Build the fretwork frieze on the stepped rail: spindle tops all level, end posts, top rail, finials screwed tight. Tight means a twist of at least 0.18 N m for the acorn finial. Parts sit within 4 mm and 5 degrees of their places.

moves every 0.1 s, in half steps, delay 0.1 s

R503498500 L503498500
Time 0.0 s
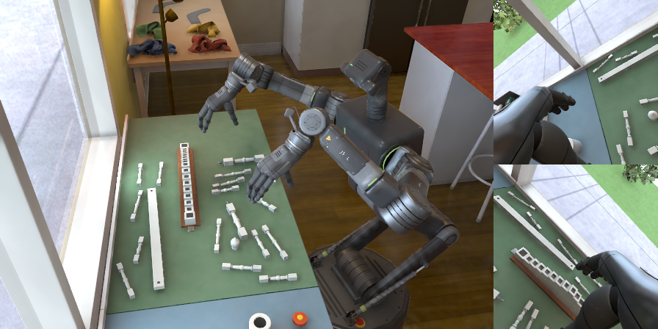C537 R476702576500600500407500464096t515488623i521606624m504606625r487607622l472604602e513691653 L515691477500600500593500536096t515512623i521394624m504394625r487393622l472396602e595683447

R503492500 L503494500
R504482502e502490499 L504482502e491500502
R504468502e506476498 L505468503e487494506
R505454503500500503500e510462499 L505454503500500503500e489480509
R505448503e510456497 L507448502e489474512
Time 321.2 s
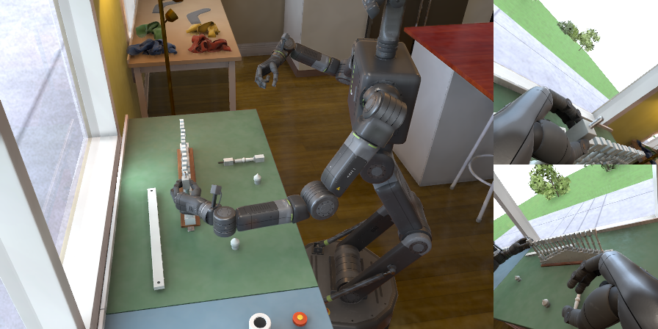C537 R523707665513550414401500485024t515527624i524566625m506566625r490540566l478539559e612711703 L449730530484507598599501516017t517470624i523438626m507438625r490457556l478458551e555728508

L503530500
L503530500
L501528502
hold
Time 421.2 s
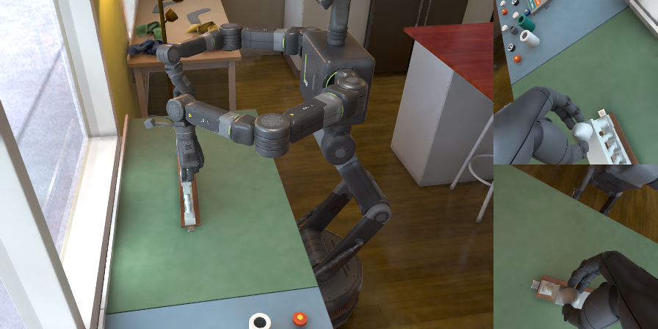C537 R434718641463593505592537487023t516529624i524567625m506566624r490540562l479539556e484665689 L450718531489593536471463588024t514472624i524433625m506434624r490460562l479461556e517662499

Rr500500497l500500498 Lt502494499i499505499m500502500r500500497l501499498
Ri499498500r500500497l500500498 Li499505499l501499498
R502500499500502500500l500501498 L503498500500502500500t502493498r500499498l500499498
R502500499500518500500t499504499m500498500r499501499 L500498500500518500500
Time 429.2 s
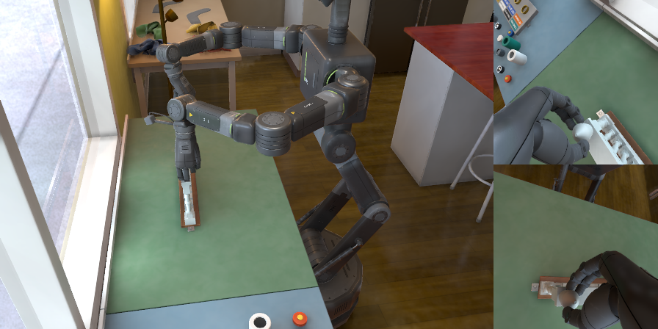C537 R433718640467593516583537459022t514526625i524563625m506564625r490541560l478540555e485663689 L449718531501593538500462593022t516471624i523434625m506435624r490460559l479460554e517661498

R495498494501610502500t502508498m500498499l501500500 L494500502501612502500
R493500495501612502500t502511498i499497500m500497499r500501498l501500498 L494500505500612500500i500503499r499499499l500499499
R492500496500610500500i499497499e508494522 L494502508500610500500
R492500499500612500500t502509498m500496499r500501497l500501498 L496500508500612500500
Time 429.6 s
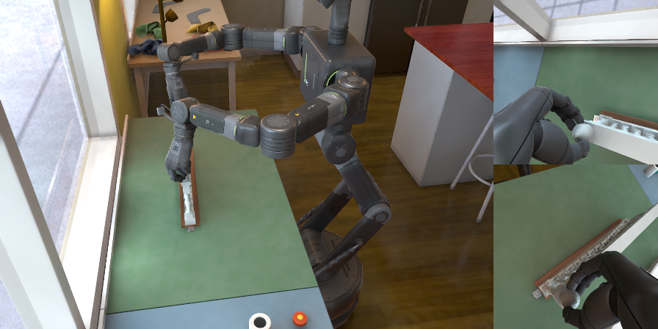C537 R433718640485593535537538415021t514527624i524563626m506564625r490541560l479540554e486666691 L449718531525592529560462570022t516472624i523434625m506435624r490459557l478459552e520661495

R493500501500612500500t502508498l500501498 L498500510501612502500t499493498r500498499e505502493
R493500504498612501500 L501500510501612502500e505502496
R494500505498612501500 L501500510501612502500
R494498508501612502500 L503500510501612502500
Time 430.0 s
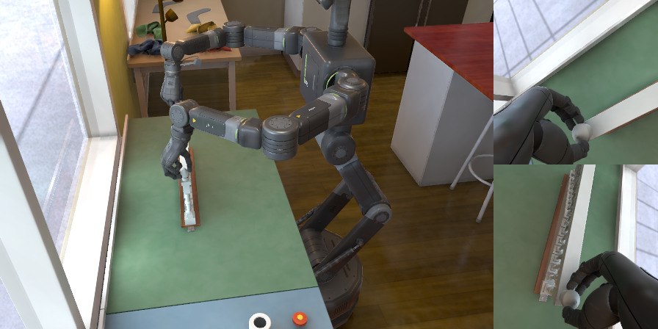C537 R432718640512593536472538412022t514527624i524563625m506563625r490542558l478541552e487665696 L448718532538592505591462513022t515471624i523434625m506435624r490457557l478459552e521661494

R495502507500612500500t502507499i500498500m500497499r500501499 L503502510501612502500
R496498508500610500500r500501500 L506500510502610499500
R498500510500610500500t502509498i499497499l500500501 L508500509502610499500
R499500511502612499500 L511502509502612499500e483506517
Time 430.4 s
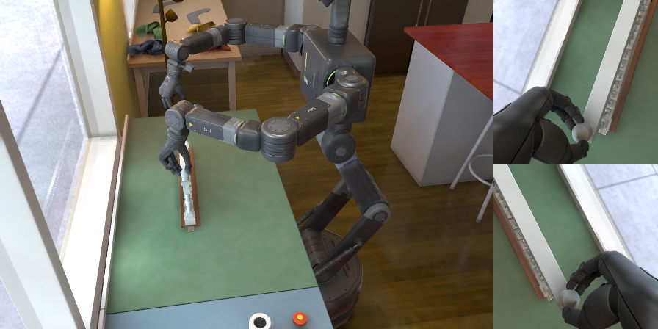C537 R432718640532593519421537451022t514527625i524563625m506564625r490542557l478541552e489663700 L448718532532592480578462450022t515471624i523434625m506435624r490457557l478459552e521663494

R501500510502612499500l501500500e499490498 L511500507501612502500
R503500510502612499500m500496499r500500499e497488497 L512500505501612502500
R505498509503610500500l500500499e496486493 L511500504502610499500
R506500508503610500500m500497499e493496485 L513502502502612499500
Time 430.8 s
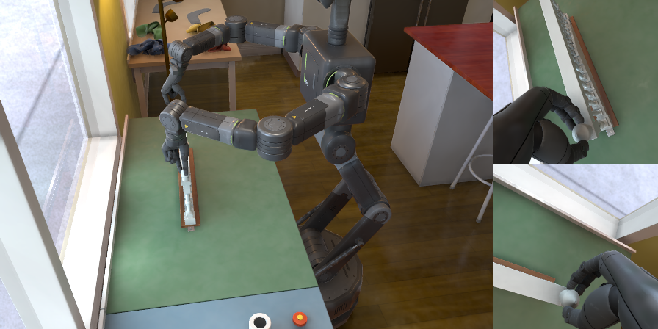C537 R432718641537593493409538515022t514527624i524563625m506563625r490543557l479541552e489661700 L449718533510593464526463411022t515471624i523434625m506435624r490457557l478459552e518664497

R509498508502612499500m500497499e491498484 L513498500502612499500
R508500506500612500500e492500481 L512500498500612500500e486502520
R509500508500612500500t502507499i500498500m500497499r500500501e490506479 L513502497500612500500e483502520
R512498505500610500500i500498500l501500501e489504475 L512498495500612500500e484492519
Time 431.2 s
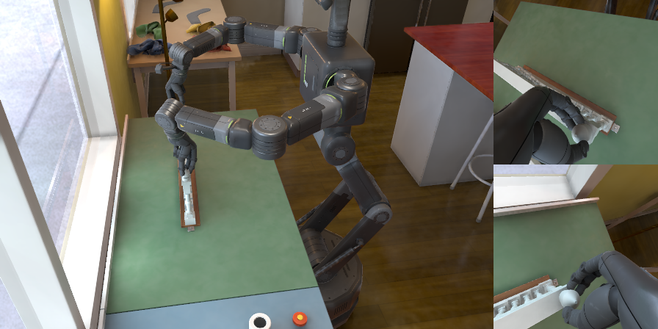C537 R432718642524593471441538571022t514527624i524563625m506563625r490542557l478541552e488661698 L450718533484593466461463416022t515472624i523435625m506435624r490457557l478459552e515666501

R510500502502604499500e489508475 L508502494500604500500e490494513
R510498502502586499500t502508498i499497499e490506479 L506500495499586498500
R507500499502562499500t501505499i500498499m500498499 L506500495499562498500t500496499i500502500
R506500500500538500500t500501500i500499500m500499500 L505500496499538498500t500499500i500501500m500501500e495500507
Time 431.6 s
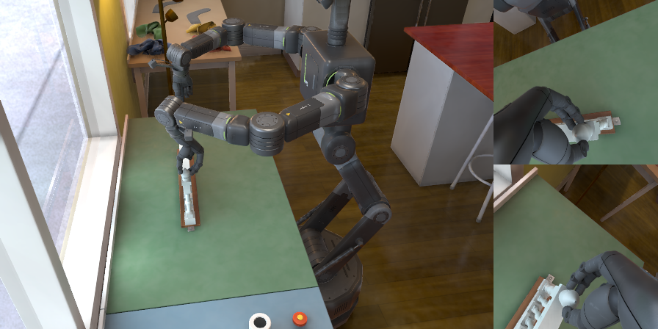C537 R433718642503593463493537593022t515527624i524563625m506564625r490542558l479541553e487662694 L450718533468593482420463454022t515472624i523434625m506435624r490457557l478459552e513664503

R504498499500520500500t500499500i500501500m500501500 L503498497500520500500t500501500i500499500m500499500
Rt500499500i500502500m500502500 Lt500501500i500498500m500498500
Rt501498500i500503500m500503500 Lt500502500i500497500m500497500
Rt501498500i500503500m500503500 Lt500502500i500497500m500496500
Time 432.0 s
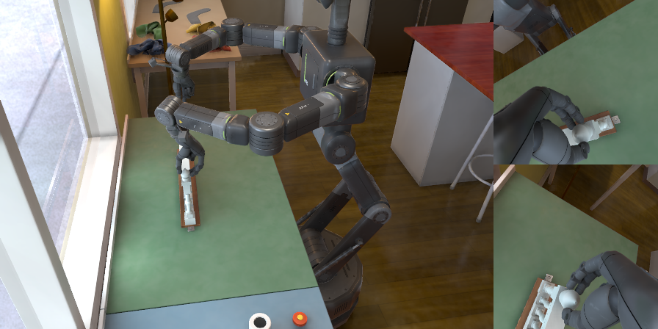C537 R433719642498593463505537593026t514524625i524564625m506565625r490542558l479541553e486661693 L450718532466593486414463465026t515474624i524433625m506434624r490457557l478459552e513664503

Rt501493500i500508500m500508500r500500502l500499501 Lt500507500i500494500m500493500r500501502l500501502
Rt500494500i500509500m500508500r500498504 Lt500506500m500494501r500502505
Rt500497500r500500504l500499502 Li500496500m500496501r500501504l501502505
Rr500500503l501498503 Lr500500504l500501503
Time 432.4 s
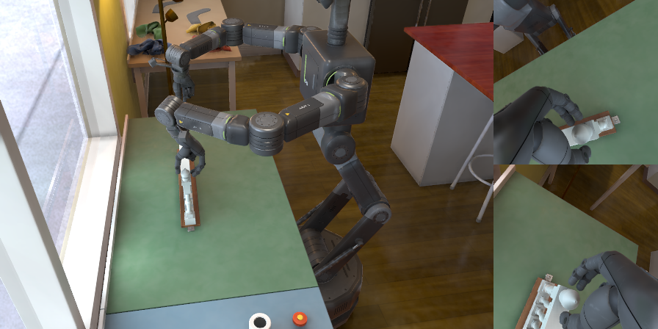C537 R433718642498593463505537593040t515518625i524573625m506574625r490541561l478540554e486661693 L450718532466593486414463464038t515480624i524427625m506427625r490459560l478460554e513664503

R500498500500492500500r500500502l501498503 L501498502500492500500m500499500r500499503l500500502
R500498500500474500500r500500502l501499503 L501498502500474500500r500500502l500500502
R497498500500448500500r500500502l500500502 L501498504500448500500r500500502
R494496500500418500500 L500498506500418500500l501500502e502500496
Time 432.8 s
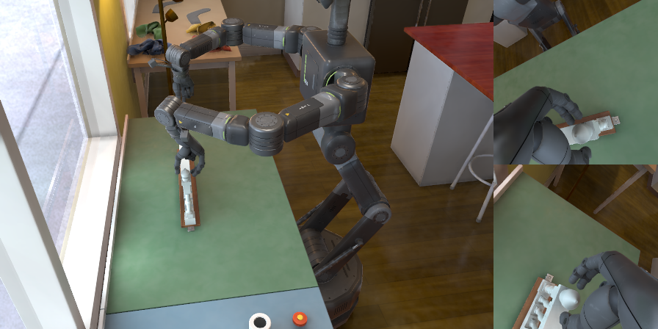C537 R433718642502593463496537593041t515519625i524575625m506575625r490542564l479538558e486661694 L450718532467593483418463456040t515481624i524426625m506426625r490458563l478461557e513664503

R493496498500398500500r500499501l500500501 L497498505500398500500r500501501
R495496497498390501500l500501501 L494496505500388500500r500501501l501500502
R496498495498388501500r500499501 L494498505500386500500l500500501
R498498494500386500500 L494498505500386500500r500501501
